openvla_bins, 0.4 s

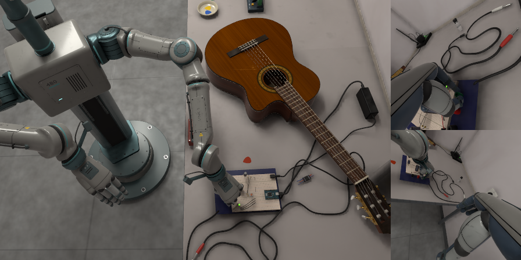R -250 157 924, 8 45 89, 78 53 -34, 93, tips 15 -10 122, 21 103 119, 4 105 123, -13 105 119, -28 101 98. L 104 242 1080, 8 44 89, -65 -65 38, 0, tips 15 -39 121, 17 -60 122, 7 -33 77, -8 -28 68, -17 -30 60. Camera 1872, -8 -45 -89

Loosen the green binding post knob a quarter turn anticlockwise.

128 128 128 128 128 128 255 128 128 128 128 128 128 128 128 128 128 128 128 128 128 128 128 129 128 123 102 75 0 128 128 128 128 128 128 128 128 125 128 128 126 127 127 127
